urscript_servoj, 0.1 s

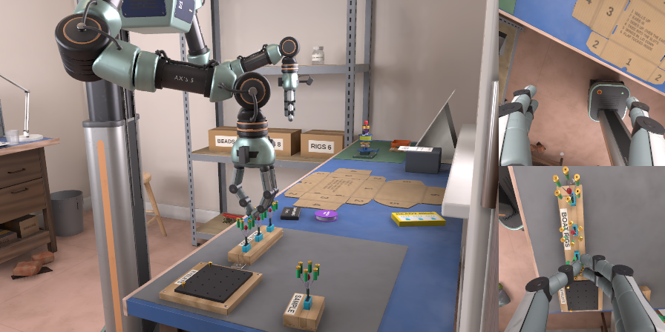R joints -19 43 100 42 -79 29, 328 -443 107, -1 0 -100, 92 -39 -1, 0, tips 0 -9 145, 12 5 146, -12 8 147. L joints 3 18 110 19 -111 96, 419 312 209, 0 0 -100, 0 -100 0, 126, tips 0 75 145, 12 -74 147, -12 -74 147. Torso joints 830. Base. Camera 383 -1301 389, -7 97 -22, 100 6 -3
servoj([-0.3255, 0.7582, 1.7368, 0.7290, -1.3723, 0.5141]) # right
rq_move(255) # right
set_thumb([0.000, -0.009, 0.145]) # right
set_index([0.012, 0.005, 0.146]) # right
set_middle([-0.012, 0.008, 0.147]) # right
servoj([0.0505, 0.3148, 1.9122, 0.3392, -1.9454, 1.6825]) # left
rq_move(0) # left
set_thumb([0.000, 0.075, 0.145]) # left
set_index([0.012, -0.074, 0.147]) # left
set_middle([-0.012, -0.074, 0.147]) # left
set_torso([0.830])
set_base([0.000, 0.000, 0.0000])

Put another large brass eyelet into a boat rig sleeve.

servoj([-0.3233, 0.7502, 1.7275, 0.7232, -1.3679, 0.5071]) # right
set_thumb([0.000, -0.007, 0.145]) # right
set_index([0.012, 0.006, 0.146]) # right
set_middle([-0.012, 0.004, 0.145]) # right
set_base([0.000, 0.000, 0.0001])
